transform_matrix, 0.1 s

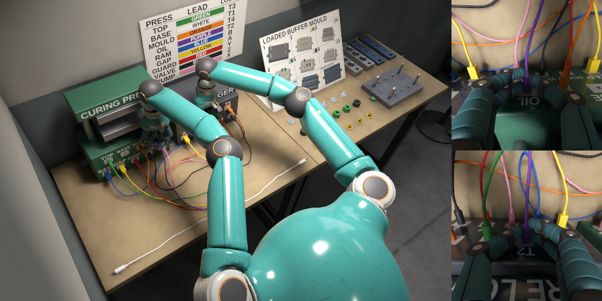R 660 -76 101, 2 2 -100, -10 99 2, 5, tips 0 -14 144, 12 9 146, -12 9 147. L 656 111 103, 3 0 -100, 11 99 1, 5, tips 0 12 144, 12 -9 146, -12 -10 146. Base. Camera -78 385 1025, 50 -38 -78, -56 -83 5
right matrix: -0.994 -0.103 0.020 0.660 -0.103 0.995 0.018 -0.076 -0.022 0.016 -1.000 0.101; gripper: 0.005; thumb: 0.000 -0.014 0.144; index: 0.012 0.009 0.146; middle: -0.012 0.009 0.147
left matrix: -0.994 0.108 0.032 0.656 0.108 0.994 0.003 0.111 -0.032 0.007 -0.999 0.103; gripper: 0.005; thumb: 0.000 0.012 0.144; index: 0.012 -0.009 0.146; middle: -0.012 -0.010 0.146
base: 0.000 0.000 0.000

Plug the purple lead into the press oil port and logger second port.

right matrix: -0.995 -0.101 0.024 0.659 -0.100 0.995 0.018 -0.078 -0.025 0.016 -1.000 0.101; gripper: 0.000; thumb: 0.000 0.006 0.134; index: 0.012 -0.008 0.138; middle: -0.012 -0.009 0.138
left matrix: -0.993 0.110 0.038 0.656 0.110 0.994 0.004 0.111 -0.037 0.008 -0.999 0.103; gripper: 0.000; thumb: 0.000 -0.007 0.134; index: 0.012 0.007 0.138; middle: -0.012 0.007 0.138
